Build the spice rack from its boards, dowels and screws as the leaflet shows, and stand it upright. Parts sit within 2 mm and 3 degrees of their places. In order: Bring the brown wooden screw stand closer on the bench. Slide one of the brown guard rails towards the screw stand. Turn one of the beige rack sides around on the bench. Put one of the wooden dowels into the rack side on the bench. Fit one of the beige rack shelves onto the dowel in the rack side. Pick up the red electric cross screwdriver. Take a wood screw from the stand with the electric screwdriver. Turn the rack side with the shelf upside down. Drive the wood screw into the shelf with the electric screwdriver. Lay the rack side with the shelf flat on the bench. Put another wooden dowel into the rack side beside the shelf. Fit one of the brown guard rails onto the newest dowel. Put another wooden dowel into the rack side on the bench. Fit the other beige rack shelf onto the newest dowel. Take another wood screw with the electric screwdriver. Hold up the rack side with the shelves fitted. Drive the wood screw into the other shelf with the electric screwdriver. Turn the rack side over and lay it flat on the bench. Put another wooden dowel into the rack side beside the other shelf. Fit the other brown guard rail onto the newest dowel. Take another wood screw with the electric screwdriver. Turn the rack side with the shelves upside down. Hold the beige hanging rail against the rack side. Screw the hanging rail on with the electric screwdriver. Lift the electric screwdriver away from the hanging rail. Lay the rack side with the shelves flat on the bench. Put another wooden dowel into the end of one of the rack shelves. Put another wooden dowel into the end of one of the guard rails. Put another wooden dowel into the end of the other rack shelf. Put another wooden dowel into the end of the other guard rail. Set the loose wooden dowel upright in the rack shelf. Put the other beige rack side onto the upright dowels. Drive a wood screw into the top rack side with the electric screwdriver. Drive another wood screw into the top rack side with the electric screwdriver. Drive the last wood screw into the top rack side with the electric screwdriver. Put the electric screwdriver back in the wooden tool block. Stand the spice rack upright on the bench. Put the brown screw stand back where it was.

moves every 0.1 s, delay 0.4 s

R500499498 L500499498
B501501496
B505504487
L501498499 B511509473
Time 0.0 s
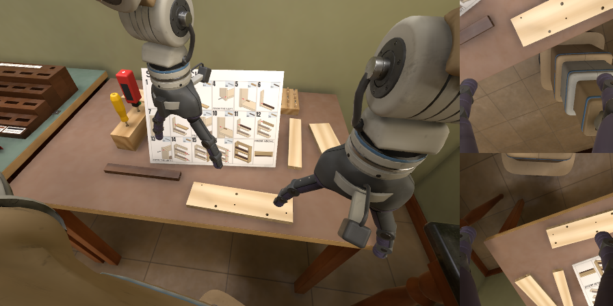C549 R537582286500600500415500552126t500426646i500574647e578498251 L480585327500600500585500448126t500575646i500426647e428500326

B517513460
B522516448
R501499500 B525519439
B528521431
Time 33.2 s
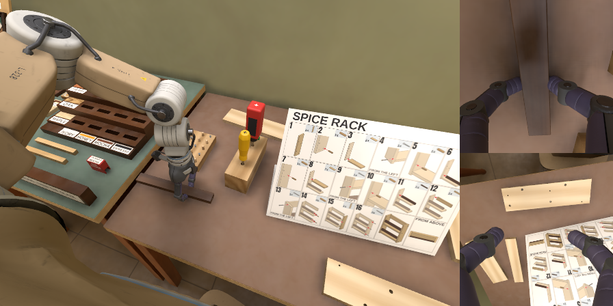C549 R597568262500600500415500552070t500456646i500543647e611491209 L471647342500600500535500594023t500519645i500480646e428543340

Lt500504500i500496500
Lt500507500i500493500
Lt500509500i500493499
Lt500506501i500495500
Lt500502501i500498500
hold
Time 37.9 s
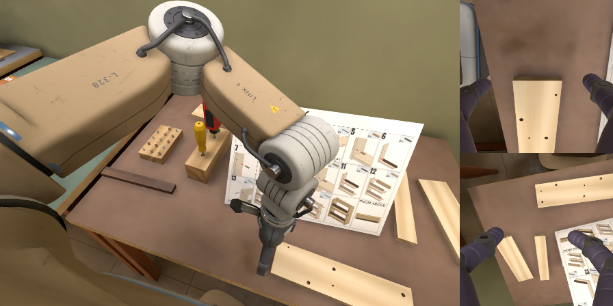C549 R597568264500600500415500552070t500456646i500543647e614491209 L523632297500600500532500595101t500559646i500441647e490537325

B506468495
B504480497
hold
hold
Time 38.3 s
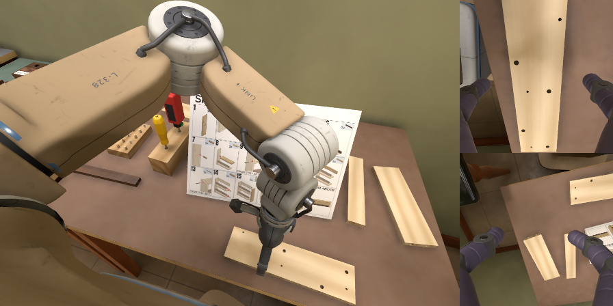C549 R596568264500600500415500552070t500456646i500543647e611491210 L522632297500600500532500595101t500559646i500441647e487537326

L499501500 B500500500
L502510498
L505521497
L504525498
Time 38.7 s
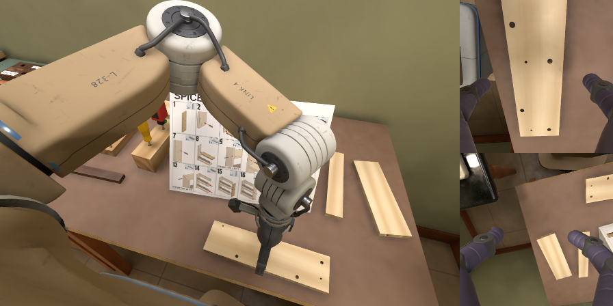C549 R596568264500600500415500552070t500456646i500543647e609491211 L521632297500600500532500595101t500559646i500441647e485537327

L501524499500500499500
L499521500
L499516499
L499508499
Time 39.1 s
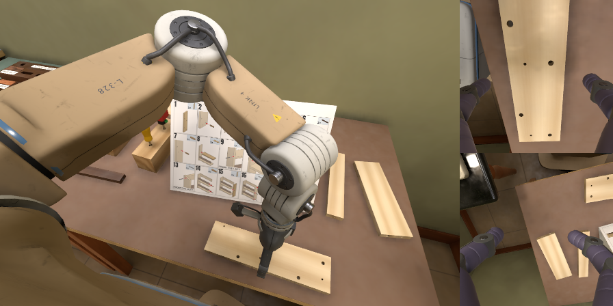C549 R597568264500600500415500552070t500456646i500543647e610491211 L523638297499600500532500595101t500559646i500441647e488543326

hold
L499499500
hold
hold
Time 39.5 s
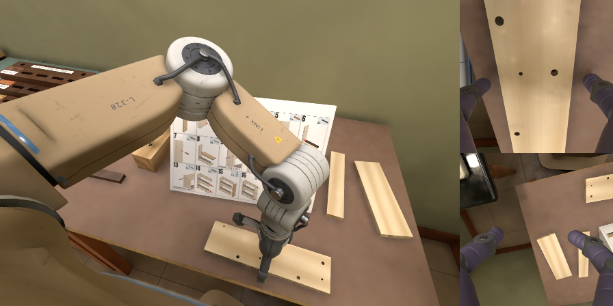C549 R597568264500600500415500552070t500456646i500543647e610491210 L524646296500600500532500595101t500559646i500441647e489548325

hold
Lt500494500i500505500
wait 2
Li500505500
Li500505500
Lt500504500i500505500
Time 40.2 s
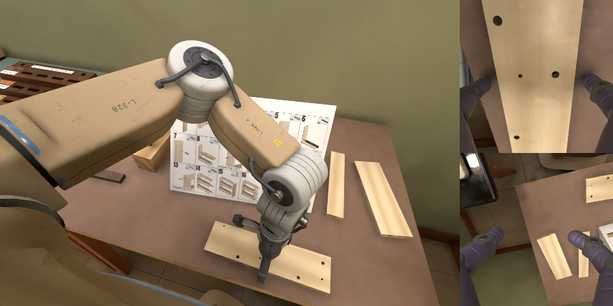C549 R597568264500600500415500552070t500456646i500543647e610491210 L524647296500600500532500595094t500555646i500444647e489549325

Li500505500
Li500505500
Li500505500
Li500505500
Lt500492500i500507500
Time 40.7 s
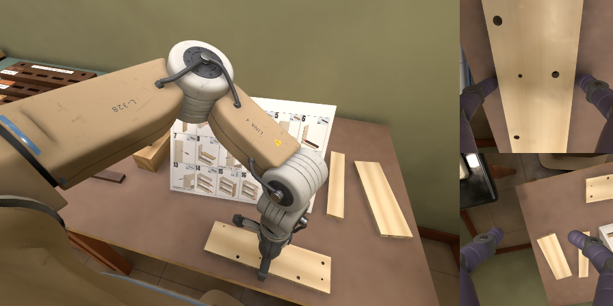C549 R597568264500600500415500552070t500456646i500543647e610491210 L524647296500600500532500595088t500555646i500450647e489549325

Lt500477499i500527496
Lt500462495i500547487
Lt500455489i500557475
Li500557475
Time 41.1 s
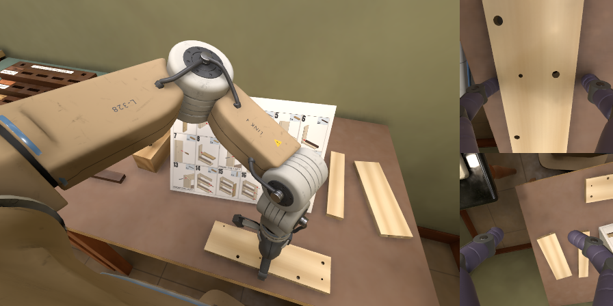C549 R597568264500600500415500552070t500456646i500543647e610491210 L524647296500600500532500595085t500556646i500455647e489549325

Lt500452486i500560471
Lt500453487
hold
Lt500454487
hold
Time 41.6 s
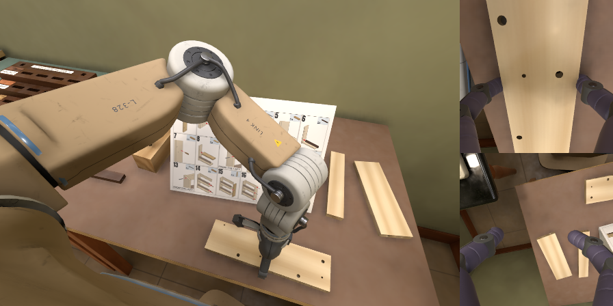C549 R597568264500600500415500552070t500456646i500543647e610491210 L524647296500600500532500595072t500548646i500459646e489549325

hold
hold
hold
L499498499
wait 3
L499492500
L499485500
L499479500
L498476499
L499478500
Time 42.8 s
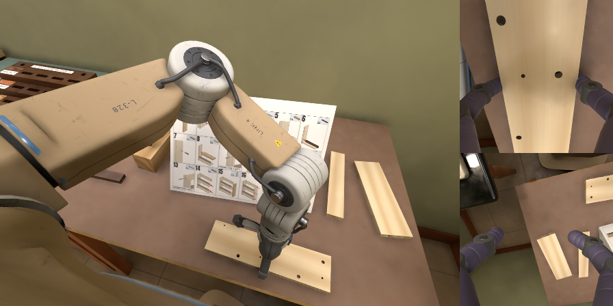C549 R597568264500600500415500552070t500456646i500543647e610491210 L524646296500600500532500595072t500548646i500459646e489548325

L499483500
L499491499
L499495499
hold
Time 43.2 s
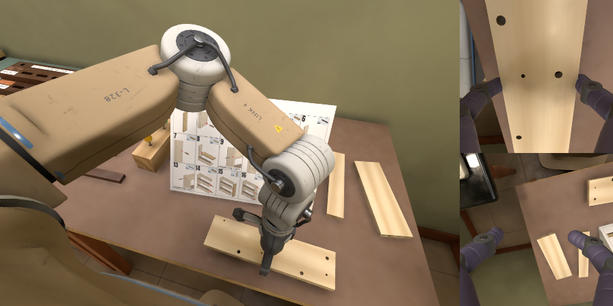C549 R597568264500600500415500552070t500456646i500543647e610491210 L524637296500600500532500595072t500548646i500459646e488542326

hold
hold
hold
L498499500
hold
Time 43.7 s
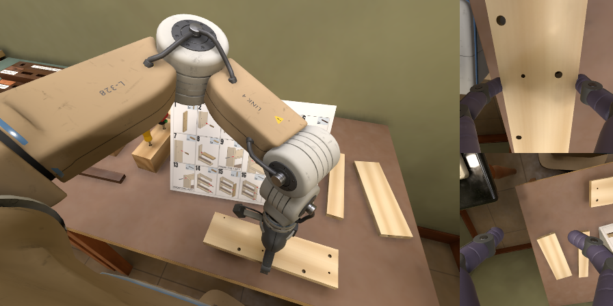C549 R597568264500600500415500552070t500456646i500543647e610491210 L524635296500600500532500595072t500548646i500459646e488541326

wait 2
B497501505
B489504518
L498498499 B479508535
B470510550
B464512559
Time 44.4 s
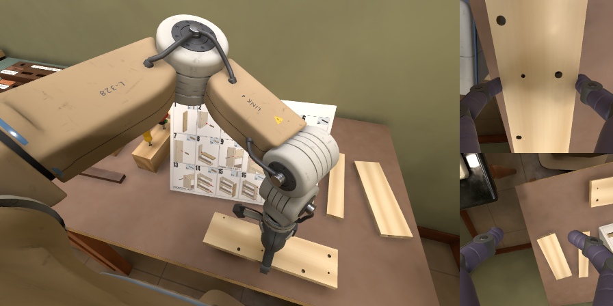C549 R597568264500600500415500552070t500456646i500543647e610491211 L524636296500600500532500595072t500548646i500459646e487541326

B463512561
B468511554
B475508542
B485505525
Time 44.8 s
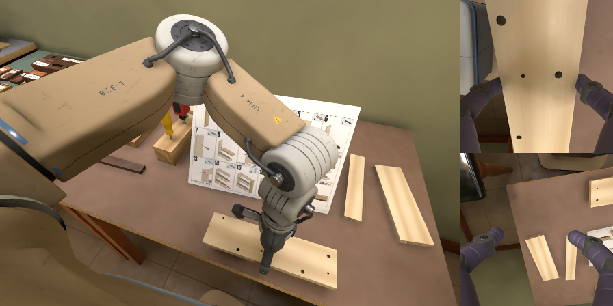C549 R596568263500600500415500552070t500456646i500543647e608491211 L523636296500600500532500595072t500548646i500459646e482541324

hold
hold
hold
hold
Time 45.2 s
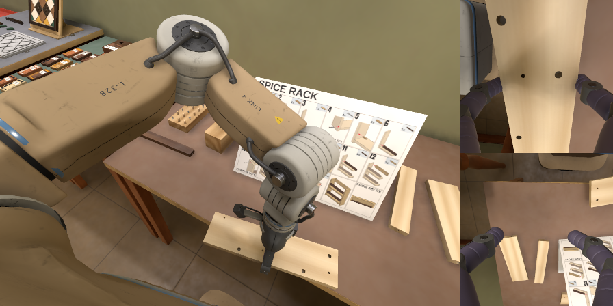C549 R597568264500600500415500552070t500456646i500543647e611491211 L525636297500600500532500595072t500548646i500459646e488541326

hold
hold
hold
hold
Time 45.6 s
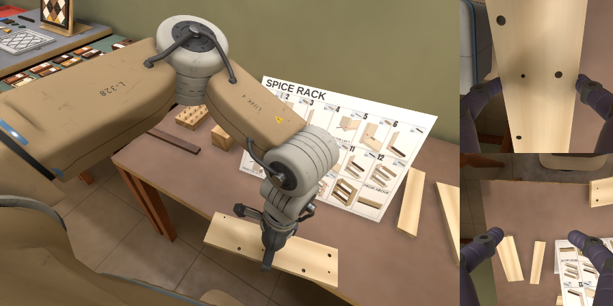C549 R597568264500600500415500552070t500456646i500543647e610491210 L524636296500600500532500595072t500548646i500459646e487541326

L495497503500494500500
L491495507500488500500
L488494512500481500500
L485493515500476500500
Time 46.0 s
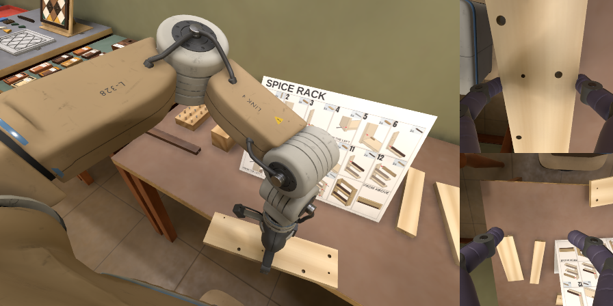C549 R597568264500600500415500552070t500456646i500543647e610491210 L524636296500600500532500595072t500548646i500459646e488541326

L483492517500473500500e481491512
L483492518500472500500e481486511
L483492518500472500500e480490510
L483492517500472500500
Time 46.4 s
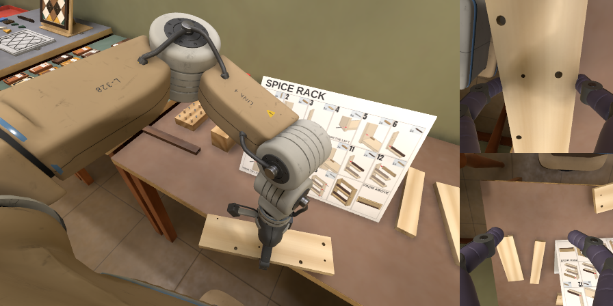C549 R596568264500600500415500552070t500456646i500543647e610491210 L521634300500600500511500599072t500548646i500459646e482541330

L482491518500471500500
L483491518500472500500
L483492518500472500500
L484492518501472500500e480492506
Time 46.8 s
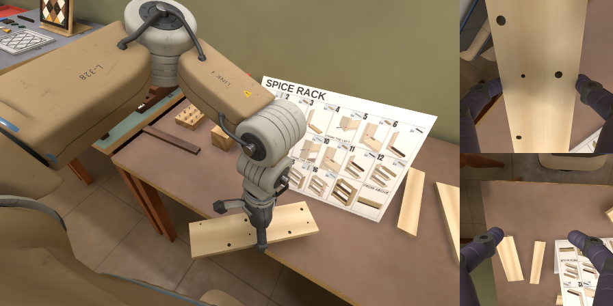C549 R597568264500600500415500552070t500456646i500543647e610491210 L514631308500600500470500595072t500548646i500459646e473537335

L484492519501472500500e483486503
L484492518500472501500e480490505
L484492519500471500500e479495504
L484492519500472500500
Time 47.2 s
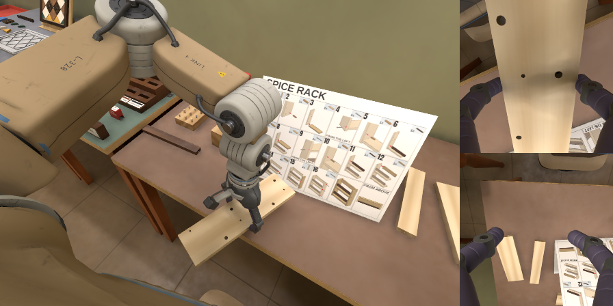C549 R597568264500600500415500552070t500456646i500543647e610491210 L507628316500600500433500574072t500548646i500459646e463535338

L484492519500473500500
L485492519500472500500
L485492518500472500500
L485493519501471500500e484491500
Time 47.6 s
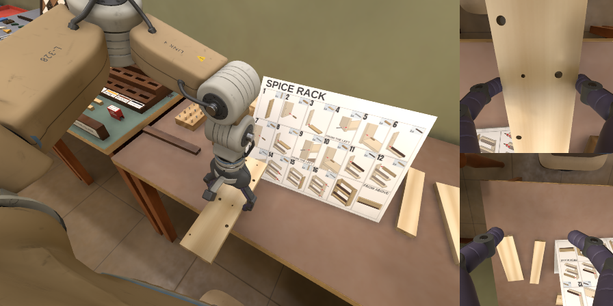C549 R597568264500600500415500552070t500456646i500543647e610491210 L501626325500600500408500540072t500548646i500459646e454532340

L485498520501472500500e488492499
L486502521500472500500e488500500
L487507521500472500500e490507501
L487509522501472500500
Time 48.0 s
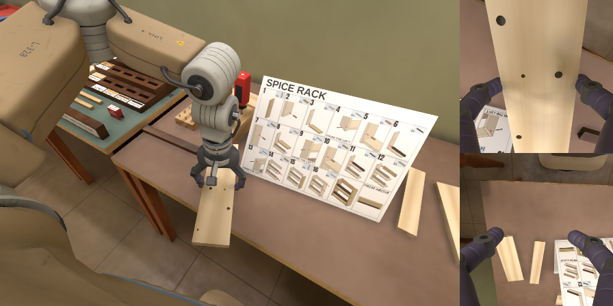C549 R597568264500600500415500552070t500456646i500543647e610491210 L494623333500600500400500499072t500548646i500459646e446531341

L487510522501472500500
L487510521500471500500
L488509520500473500500
L489507518501476500500
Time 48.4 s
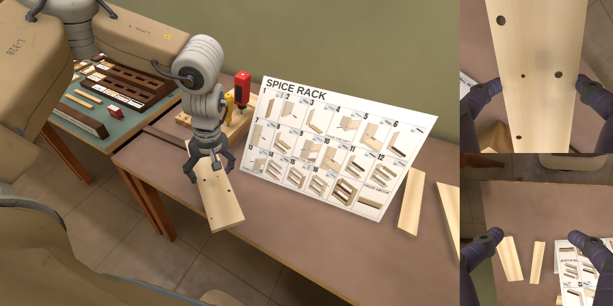C549 R597568264500600500415500552070t500456646i500543647e611491210 L489626342500600500409500458072t500548646i500459646e441532341

L492505514501481500500
L494503509501487500500
L497501504501493500500
hold
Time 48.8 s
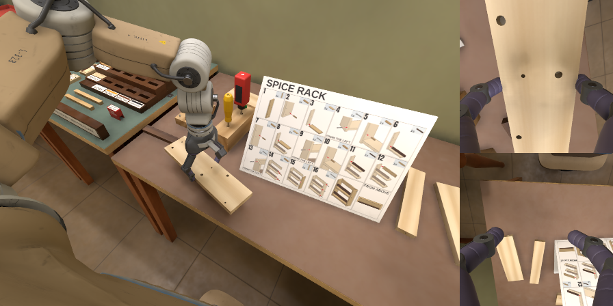C549 R597568264500600500415500552070t500456646i500543647e611491210 L484631352500600500434500425072t500548646i500459646e437537341

hold
hold
hold
L500497499
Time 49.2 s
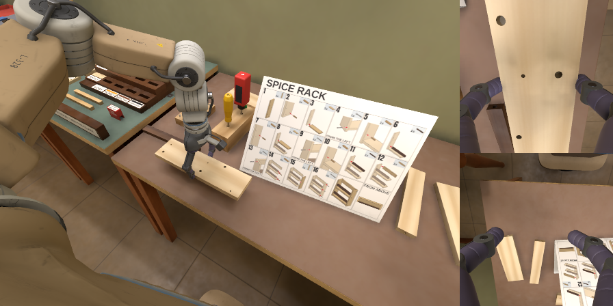C549 R597568264500600500415500552070t500456646i500543647e611491210 L482633356500600501448500415072t500548646i500459646e436538341

L501497498
L501497498
hold
hold
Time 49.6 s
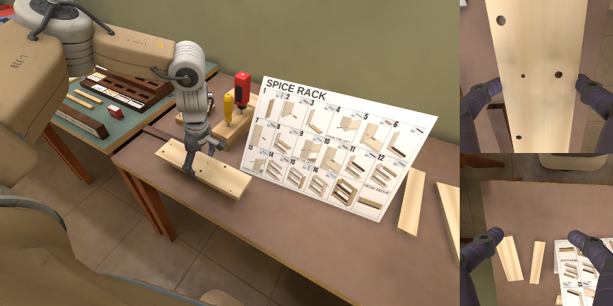C549 R597568264500600500415500552070t500456646i500543647e611491210 L482633356500600501447501415072t500548646i500459646e436538341

L501507498
L501516496499499500500
L502522496e509513501
L502523496e509511500
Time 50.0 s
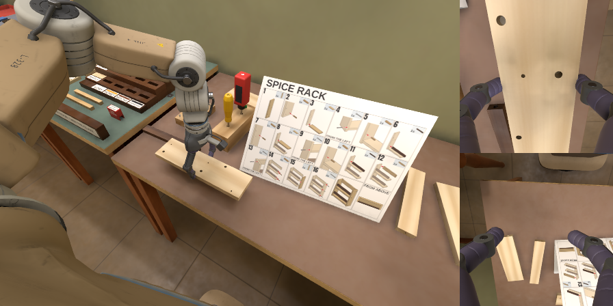C549 R597568264500600500415500552070t500456646i500543647e611491210 L482632355500600501447501415072t500548646i500459646e436538341

L502521496
L501515498
L500512498
L499508498
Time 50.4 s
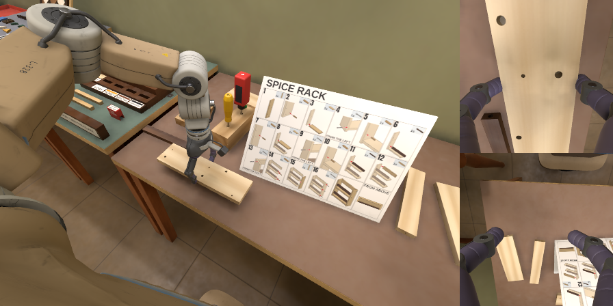C549 R597568264500600500415500552070t500456646i500543647e611491210 L483640354499600500448500415072t500548646i500459646e439543342

L499504498
L499504499
hold
hold
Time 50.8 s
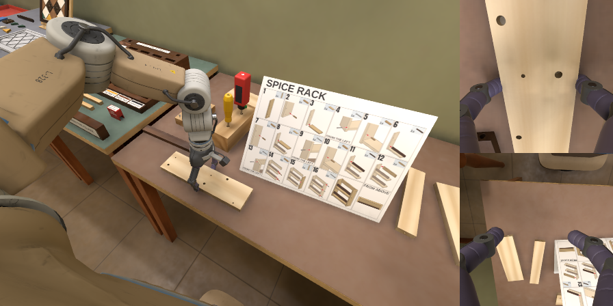C549 R597568264500600500415500552070t500456646i500543647e611491210 L483647354500600500448500415072t500548646i500459646e441546342

L499498500
hold
L499499499
hold
